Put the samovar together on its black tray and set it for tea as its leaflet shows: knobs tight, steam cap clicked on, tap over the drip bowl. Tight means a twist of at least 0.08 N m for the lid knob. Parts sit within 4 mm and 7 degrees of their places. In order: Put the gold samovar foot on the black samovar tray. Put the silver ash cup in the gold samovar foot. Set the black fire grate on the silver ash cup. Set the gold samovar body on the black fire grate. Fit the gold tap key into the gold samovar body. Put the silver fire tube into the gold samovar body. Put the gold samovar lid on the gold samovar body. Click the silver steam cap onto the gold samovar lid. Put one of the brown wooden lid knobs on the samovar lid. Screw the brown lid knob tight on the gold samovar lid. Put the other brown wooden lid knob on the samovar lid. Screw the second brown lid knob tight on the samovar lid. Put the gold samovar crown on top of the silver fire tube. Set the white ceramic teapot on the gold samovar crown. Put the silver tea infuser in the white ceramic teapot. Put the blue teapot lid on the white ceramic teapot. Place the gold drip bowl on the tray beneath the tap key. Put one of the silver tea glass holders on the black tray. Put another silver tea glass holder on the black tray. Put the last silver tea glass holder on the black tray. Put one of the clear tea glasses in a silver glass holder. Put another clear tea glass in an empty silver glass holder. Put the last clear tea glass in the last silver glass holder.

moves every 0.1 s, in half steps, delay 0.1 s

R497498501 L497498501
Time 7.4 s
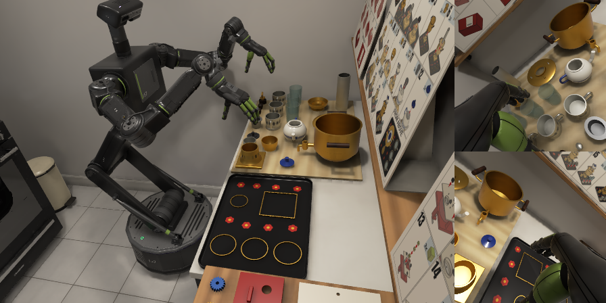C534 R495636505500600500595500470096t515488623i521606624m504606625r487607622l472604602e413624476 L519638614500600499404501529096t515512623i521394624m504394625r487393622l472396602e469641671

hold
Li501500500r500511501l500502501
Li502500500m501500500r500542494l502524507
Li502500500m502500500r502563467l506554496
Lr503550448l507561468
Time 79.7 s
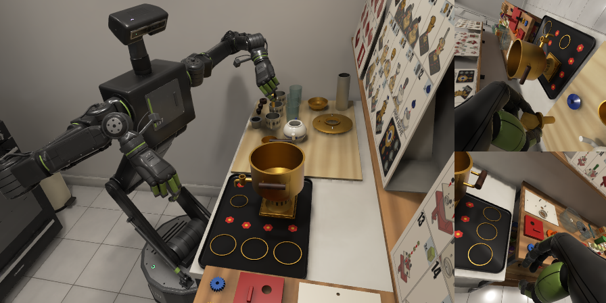C534 R443640416500600500581500442018t515530624i523563626m506563625r490540566l479539560e351613412 L527636537548587488525500597008t516469623i516437625m507455563r490457556l478458551e501615633

L450500406e591524403
L441512412
L435522419
L432528422498500499500
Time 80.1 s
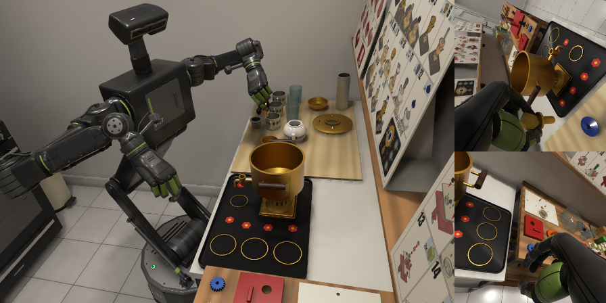C534 R443640416500600500581500442018t515530624i523563626m506563625r490540566l479539560e351613412 L517637517548587488525500597008t516469623i516437625m507455563r490457556l478458551e518620612

L435528419
L440522414
L447514408
L453510405
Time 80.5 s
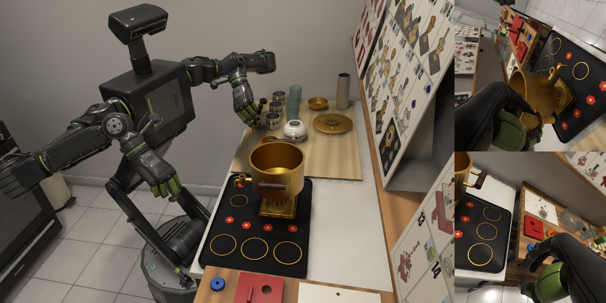C534 R443640416500600500581500442018t515530624i523563626m506563625r490540566l479539560e351613412 L503643499548587488525500597008t516469623i516437625m507455563r490457556l478458551e527624583

L460508403
L462510402
L465526410
L471546423e483520425
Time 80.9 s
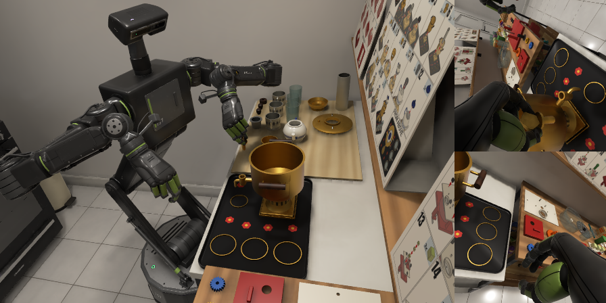C534 R443640415500600500581500442018t515530624i523563626m506563625r490540566l479539560e351613412 L495646477548587488525499597008t516469623i516437625m507455563r490457556l478458551e526626557

L483558455498500499500
L494556484
L498536499
hold
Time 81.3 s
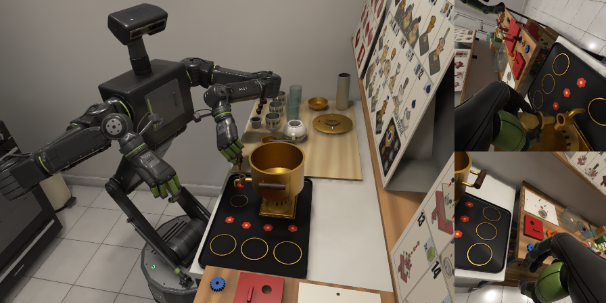C534 R443640416500600500581500442018t515530624i523563626m506563625r490540566l479539560e351612412 L491658468549586488525499597008t517469623i516438625m507455563r490457556l478458551e524632552

hold
hold
hold
hold
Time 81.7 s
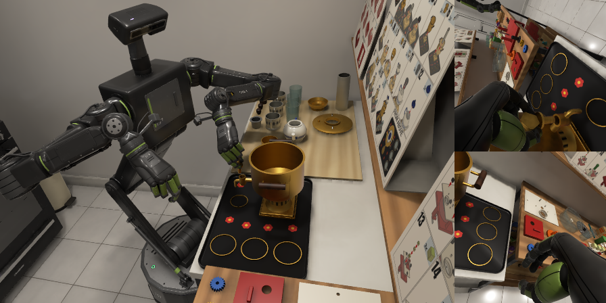C534 R443640416500600500581500442018t515530624i523563626m506563625r490540566l479539560e351613412 L491658468549586488525500597008t517469623i516438625m507455563r490457556l478458551e524632553

L502498505
L501496507
hold
hold
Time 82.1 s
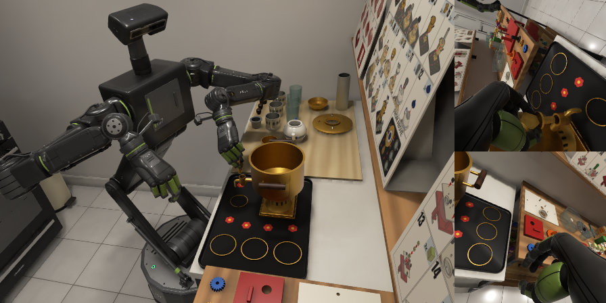C534 R443640416500600500581500442018t515530624i523563626m506563625r490540566l479539560e351612412 L491658468549586488525500597008t517469623i516438625m507455563r490457556l478458551e524632553

hold
L499500502
L500504504
L500508504499498502500t500490497i501513496
L500510504
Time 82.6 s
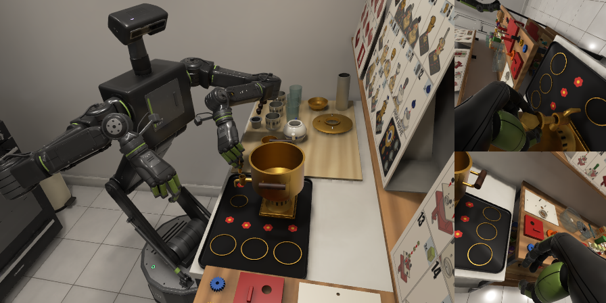C534 R443640416500600500581500442018t515530624i523563626m506563625r490540566l479539560e351613412 L492659469548587488524500597008t516469623i516438625m507455563r490457556l478458551e524633554

L499508502
L502504501499500502500
L502502501
L504502502
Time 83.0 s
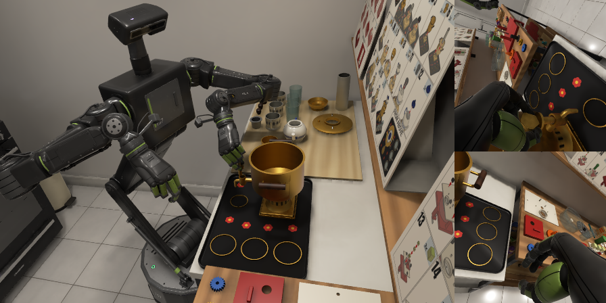C534 R443640416500600500581500442018t515530624i523563626m506563625r490540566l479539560e351613412 L492661468547587488524501597008t516469623i515438625m507455563r490457556l478458551e524634554

L502502501
L503502499
L500504500
L499506502
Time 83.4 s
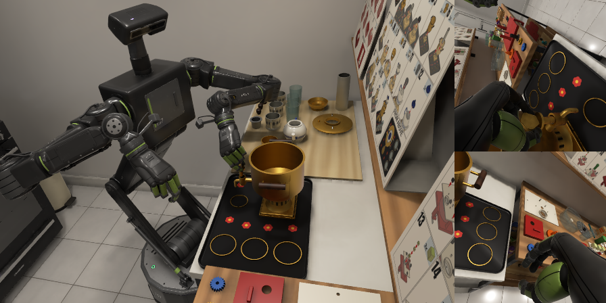C534 R443640416500600500581500442018t515530624i523563626m506563625r490540566l479539560e351613412 L492662468548587488524501597008t516469623i515438625m507455563r490457556l478458551e524635554

L498506504
L498510505
L501496503
L501492503
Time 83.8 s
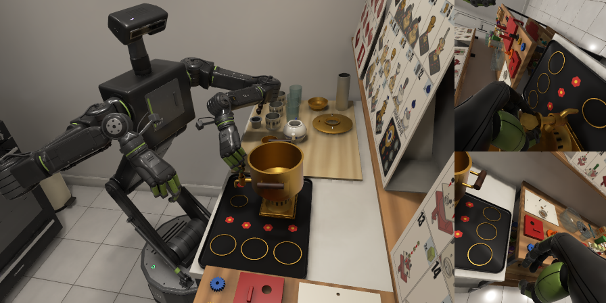C534 R443640416500600500581500442018t515530624i523563626m506563625r490540566l479539560e351612412 L492663468547587488524501597008t515469623i515438625m507455563r490457556l478458551e523635555

hold
hold
hold
hold
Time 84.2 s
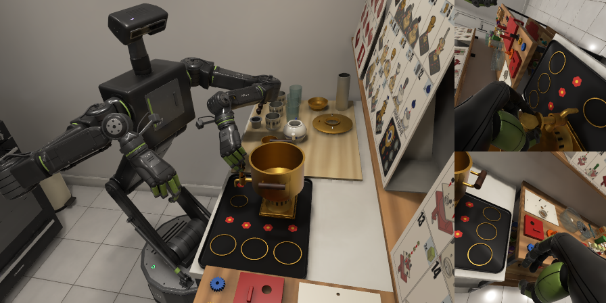C534 R443640416500600500581500442018t515530624i523563626m506563625r490540566l479539560e351613412 L492662468548587488524501597008t515469623i515438625m507455562r490457556l478458551e524635554

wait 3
L499496502
hold
L498494504
L499492506
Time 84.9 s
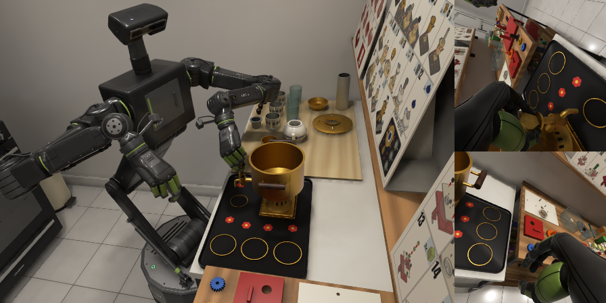C534 R443640416500600500581500442018t515530624i523563626m506563625r490540566l479539560e351613412 L492662468547587488524501597008t515469623i515438625m507455562r490457556l478458551e524635554

L500494504
L501498503
hold
L499500502
L498502504
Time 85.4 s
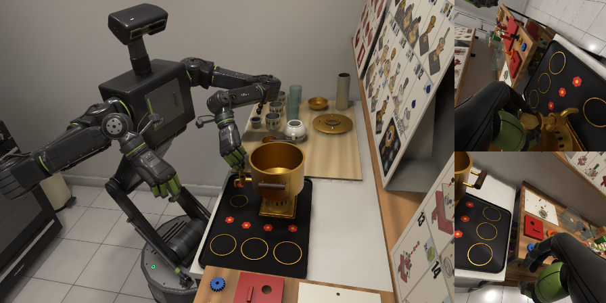C534 R443640416500600500581500442018t515530624i523563626m506563625r490540566l479539560e351612412 L492662468547587488524501597008t515469623i515438625m507455562r490457556l478458551e524635554

hold
L501500503
L501500503
hold
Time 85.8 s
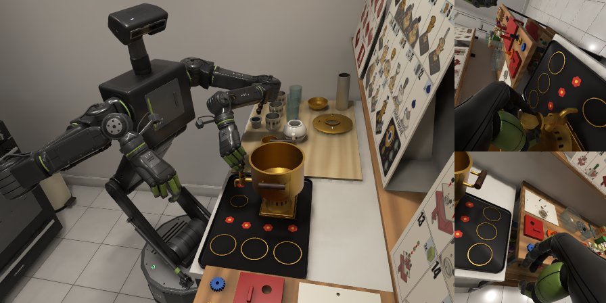C534 R443640416500600500581500442018t515530624i523563626m506563625r490540566l479539560e351612412 L492662468548587488524501597008t515469623i515438625m507455562r490457556l478458551e524635555

hold
hold
L502498501
L503496499
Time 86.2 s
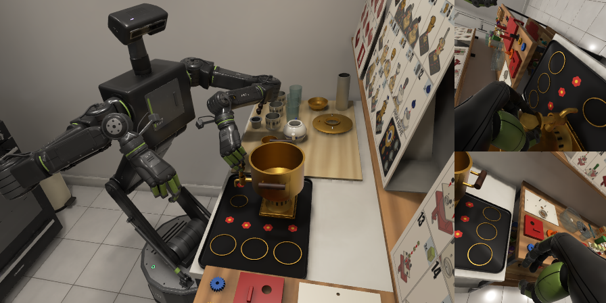C534 R443640416500600500581500442018t515530624i523563626m506563625r490540566l479539560e351613412 L492662468547587488524501597008t515469623i515438625m507455562r490457556l478458551e524635555

hold
L500494500
hold
hold
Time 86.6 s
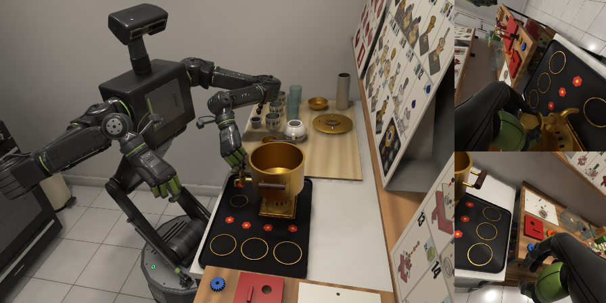C534 R443640416500600500581500442018t515530624i523563626m506563625r490540566l479539560e351613412 L493662467547587488524501597008t515469623i515438625m507455562r490457556l478458551e524635554

L499500502
hold
L498500504
L498500504
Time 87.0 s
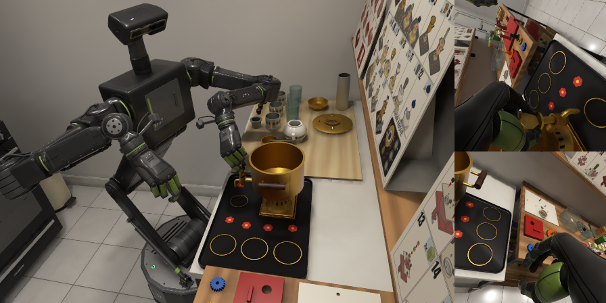C534 R443640416500600500581500442018t515530624i523563626m506563625r490540566l479539560e351612412 L493662467547587488524501597008t515469623i515438625m507455562r490457556l478458551e523635554

hold
L499500502
hold
L500502504
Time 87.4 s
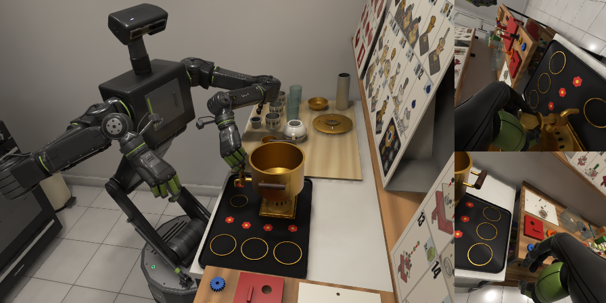C534 R443640416500600500581500442018t515530624i523563626m506563625r490540566l479539560e351612412 L493662467548587488524501597008t515469623i515438625m507455562r490457556l478458551e523635554

L500502504
hold
hold
hold
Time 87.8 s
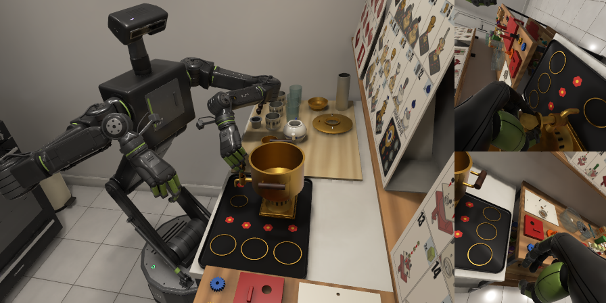C534 R443640416500600500581500442018t515530624i523563626m506563625r490540566l479539560e351613412 L493662467548587487524501597008t515469623i515438625m507455562r490457556l478458551e523635554

hold
L498500504
hold
hold
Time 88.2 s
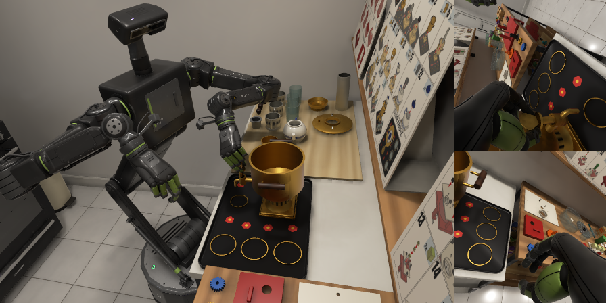C534 R443640416500600500581500442018t515530624i523563626m506563625r490540566l479539560e351613412 L493662467548587488524501597008t515469623i515438625m507455562r490457556l478458551e523635554

L499498502
hold
hold
L500500504
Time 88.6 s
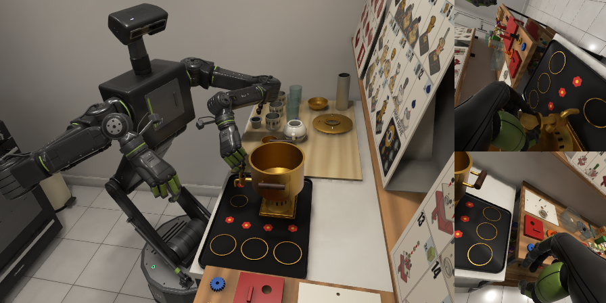C534 R443640416500600500581500442018t515530624i523563626m506563625r490540566l479539560e351613412 L493662467547587488524501597008t515469623i515438625m507455562r490457556l478458551e523635554

L498498504
L497496503
L495496502
L497496501
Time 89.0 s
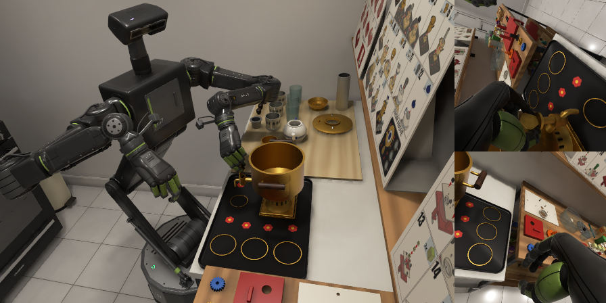C534 R443640416500600500581500442018t515530624i523563626m506563625r490540566l479539560e351613412 L492662467547587488524501597008t515469623i515438625m507455562r490457556l478458551e523635554

L497494503
hold
L500496504
L500500504
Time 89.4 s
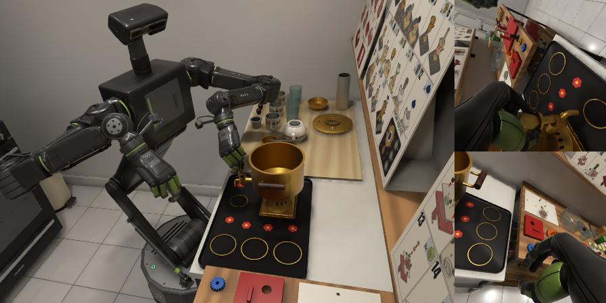C534 R443640416500600500581500442018t515530624i523563626m506563625r490540566l479539560e351613412 L492662468547587488524501597008t515469623i515438625m507455562r490457556l478458551e523635554

hold
L499500502
L499500502
hold
L500502504
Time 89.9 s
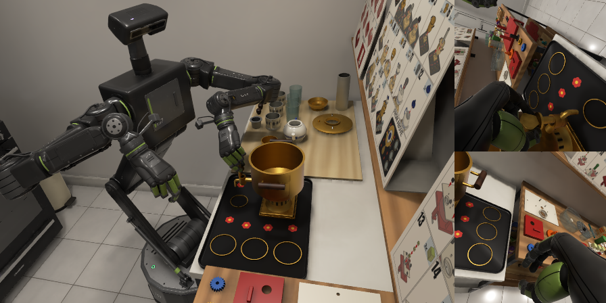C534 R443640416500600500581500442018t515530624i523563626m506563625r490540566l479539560e351612412 L492662468548587488524501597008t515469623i515438625m507455562r490457556l478458551e523635554

L501502503
L498498504
L499496506
hold
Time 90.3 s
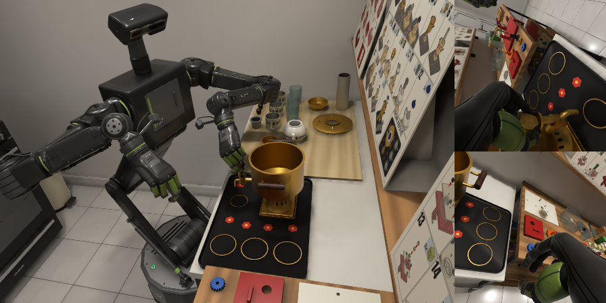C534 R443640416500600500581500442018t515530624i523563626m506563625r490540566l479539560e351613412 L492662468547587488524501597008t515469623i515438625m507455562r490457556l478458551e523635554

L502496505
L503494503
hold
L501498503
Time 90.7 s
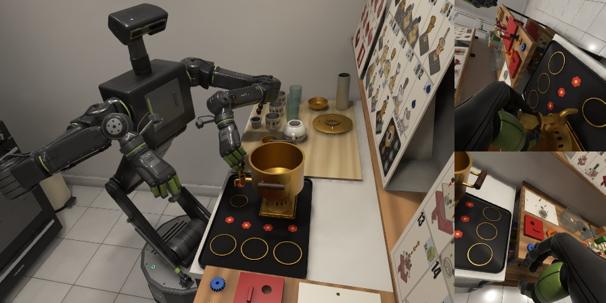C534 R443640416500600500581500442018t515530624i523563626m506563625r490540566l479539560e351613412 L492662468547587488524501597008t515469623i515438625m507455562r490457556l478458551e524635555

hold
L498500504
L498500504
L499500502
L499500502
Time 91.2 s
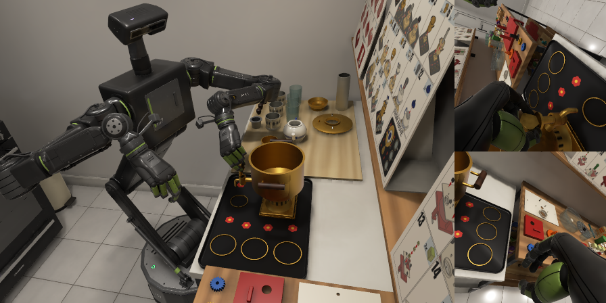C534 R443640416500600500581500442018t515530624i523563626m506563625r490540566l479539560e351612412 L492662468548587488524501597008t515469623i515438625m507455562r490457556l478458551e524635555

L499502502
hold
L498500504
L500498504
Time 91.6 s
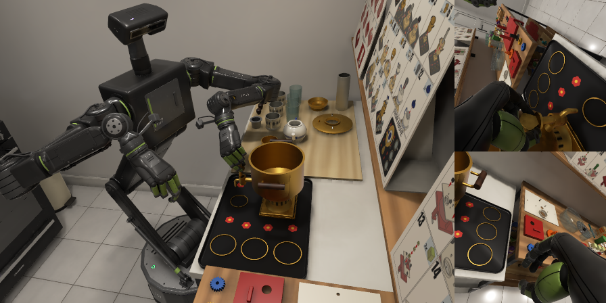C534 R443640416500600500581500442018t515530624i523563626m506563625r490540566l479539560e351612412 L492662468548587488524501597008t515469623i515438625m507455562r490457556l478458551e524635555

L503496503
hold
L504494502
hold
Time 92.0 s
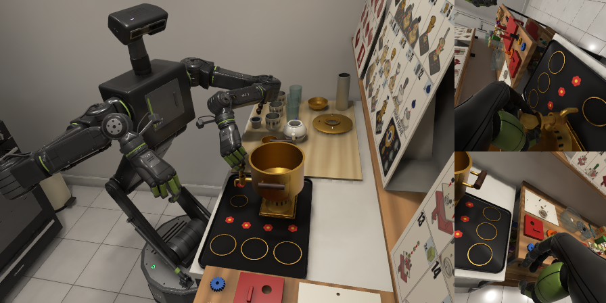C534 R443640416500600500581500442018t515530624i523563626m506563625r490540566l479539560e351613412 L493662468547587488524501597008t515469623i515438625m507455562r490457556l478458551e524635555

hold
L499498502
L499500502t501490498i502514495
hold
L499500502
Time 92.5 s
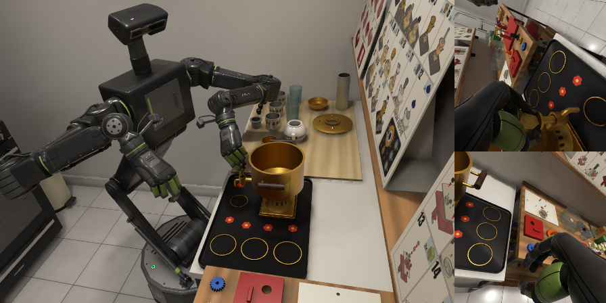C534 R443640416500600500581500442018t515530624i523563626m506563625r490540566l479539560e351613412 L493662468547587488524501597008t515470623i515438625m507455562r490457556l478458551e524635555

L499500502
L498502504
hold
hold
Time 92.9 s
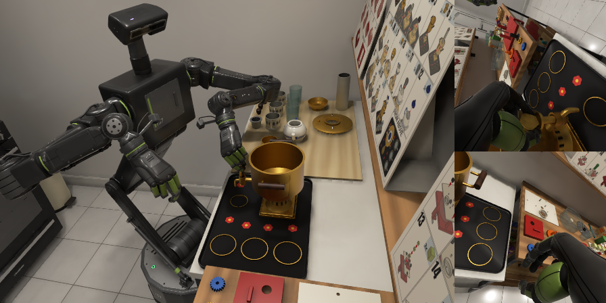C534 R443640416500600500581500442018t515530624i523563626m506563625r490540566l479539560e351612412 L493662468548587487524501597008t515470624i515438624m507455562r490457556l478458551e524635555

hold
L501498503
hold
L500496500
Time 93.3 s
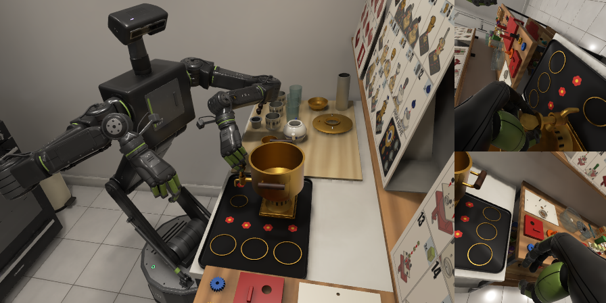C534 R443640416500600500581500442018t515530624i523563626m506563625r490540566l479539560e351613412 L493662468547587488524501597008t515470624i515438625m507455562r490457556l478458551e524635555

L500494500
L498494499
L498498499
L499500502
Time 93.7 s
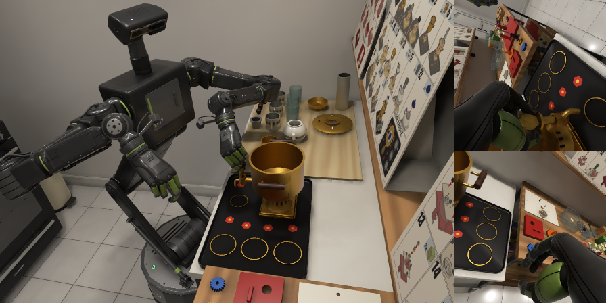C534 R443640416500600500581500442018t515530624i523563626m506563625r490540566l479539560e351613412 L493662467547587488524501597008t515470624i515438624m507455562r490457556l478458551e524635554

hold
L500500504
hold
L499502502
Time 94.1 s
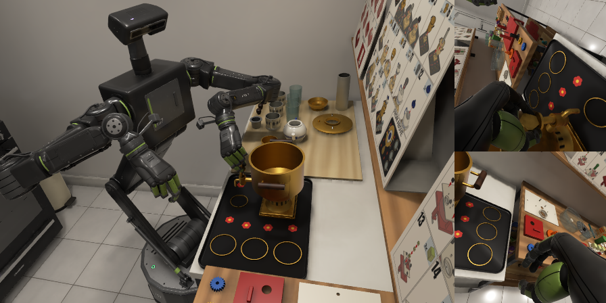C534 R443640416500600500581500442018t515530624i523563626m506563625r490540566l479539560e351612412 L493662467547587488524501597008t515470624i515438624m507455562r490457556l478458551e523635554

hold
L498500504
L500500504
L500502504
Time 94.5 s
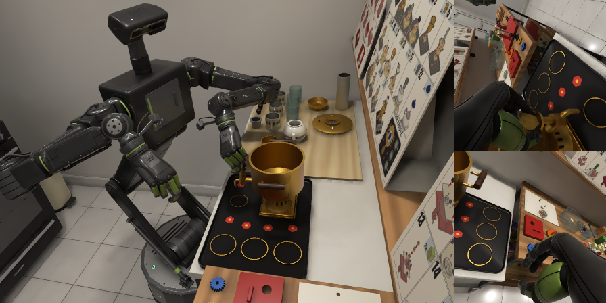C534 R443640416500600500581500442018t515530624i523563626m506563625r490540566l479539560e351612412 L493663467548587488524501597008t515470624i515438625m507455562r490457556l478458551e523636555

hold
L498500504
L499500502
hold
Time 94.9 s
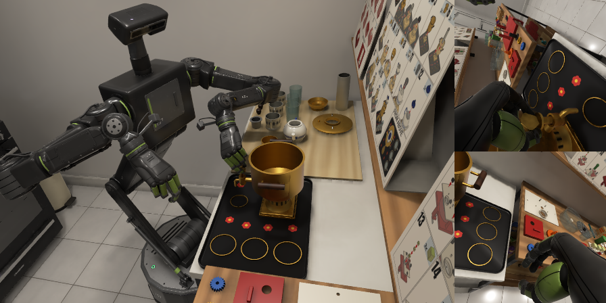C534 R443640416500600500581500442018t515530624i523563626m506563625r490540566l479539560e351613412 L493664467548587488524501597008t515470624i515438625m507455562r490457556l478458551e523636555

L499500502
L498500504498498499500
L498502504
L499500502500500500500
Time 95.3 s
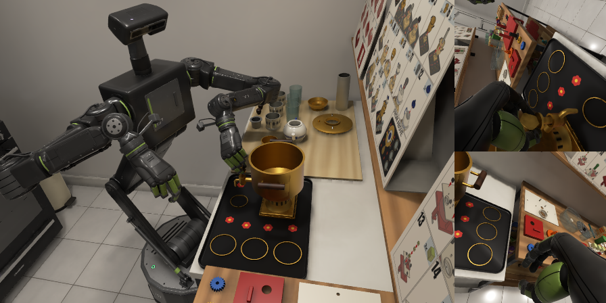C534 R443640416500600500581500442018t515530624i523563626m506563625r490540566l479539560e351613412 L493664467548587487523501597008t515470624i515438625m507455562r490457556l478458551e523637555

L499500502
L499500502
L498502504
hold
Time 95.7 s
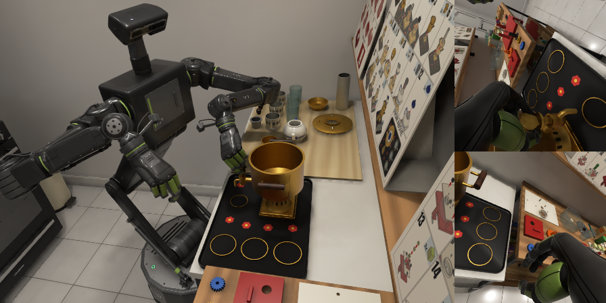C534 R443640416500600500581500442018t515530624i523563626m506563625r490540566l479539560e351613412 L493665467548587488523501597008t515470624i515438625m507455562r490457556l478458551e523637555

L500500504
L501500503
L499502502
hold
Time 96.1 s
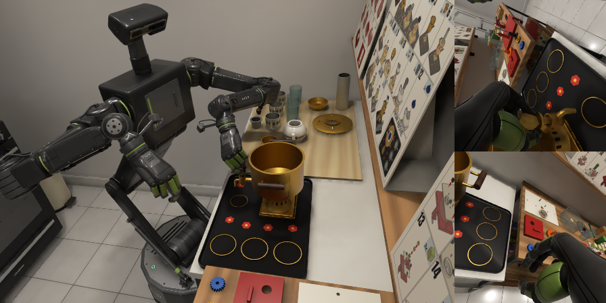C534 R443640416500600500581500442018t515530624i523563626m506563625r490540566l479539560e351613412 L493666467548587488523501597008t515470624i515438625m507455562r490457556l478458551e523637555

L498500504
Li502513496
L501500503
L499502502
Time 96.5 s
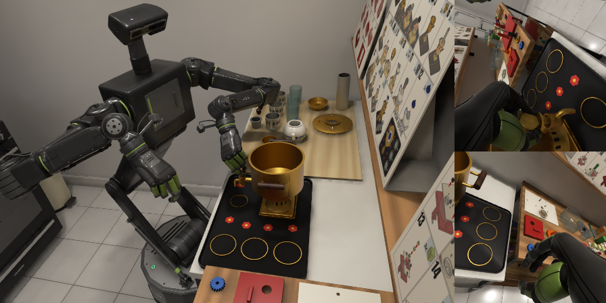C534 R443640416500600500581500442018t515530624i523563626m506563625r490540566l479539560e351613412 L493666467548587488523501597008t515470624i515438625m507455562r490457556l478458551e523638555

hold
L498500504
hold
L501500503
L499500502
